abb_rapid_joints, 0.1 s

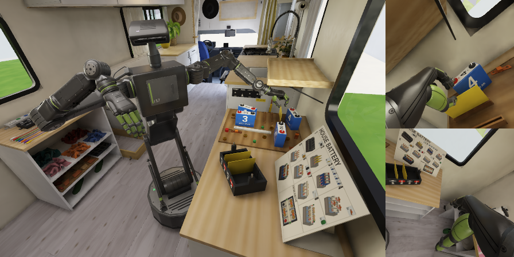R joints 87 63 -47 129 -91 95 -139, 380 -210 382, 0 -1 -100, 92 39 0, 96, tips 15 -12 123, 21 106 124, 4 106 125, -13 107 122, -28 104 102. L joints 76 116 -114 85 -36 -12 142, 238 787 134, 31 31 -90, -64 -63 -44, 24, tips 15 -28 124, 23 -66 125, 6 -66 125, -10 -40 66, -22 -39 60. Torso joints 454. Base. Camera 977 -226 726, -76 33 -56, 44 90 -7
T_ROB_R: MoveAbsJ [87.1,62.8,-47.4,128.6,-91.2,94.8,-139.4], vmax, fine, tool0;
T_ROB_R: g_MoveTo 96.0;
T_ROB_R: Set_thumb [15.0,-12.1,123.1];
T_ROB_R: Set_index [21.1,105.7,124.2];
T_ROB_R: Set_middle [4.0,106.3,125.3];
T_ROB_R: Set_ring [-12.5,106.7,121.6];
T_ROB_R: Set_little [-28.1,104.4,102.2];
T_ROB_L: MoveAbsJ [75.7,115.7,-114.5,84.8,-35.9,-12.2,141.8], vmax, fine, tool0;
T_ROB_L: g_MoveTo 23.6;
T_ROB_L: Set_thumb [14.9,-27.9,123.9];
T_ROB_L: Set_index [23.5,-66.5,125.4];
T_ROB_L: Set_middle [6.4,-66.5,125.1];
T_ROB_L: Set_ring [-10.2,-40.5,65.8];
T_ROB_L: Set_little [-21.8,-38.8,59.9];
Set_torso [454.5];
Set_base [0.0,0.0,0.0];

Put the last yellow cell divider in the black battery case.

T_ROB_R: MoveAbsJ [87.0,62.8,-47.5,128.7,-91.3,94.7,-139.3], vmax, fine, tool0;
T_ROB_R: Set_thumb [14.9,-12.0,123.1];
T_ROB_L: MoveAbsJ [83.8,115.0,-122.4,82.6,-41.7,-13.3,145.9], vmax, fine, tool0;
T_ROB_L: g_MoveTo 23.8;
T_ROB_L: Set_thumb [15.0,-27.7,124.0];
T_ROB_L: Set_ring [-10.3,-40.4,65.4];
T_ROB_L: Set_little [-21.5,-38.8,60.0];
Set_torso [455.4];
Set_base [0.2,0.2,0.0];
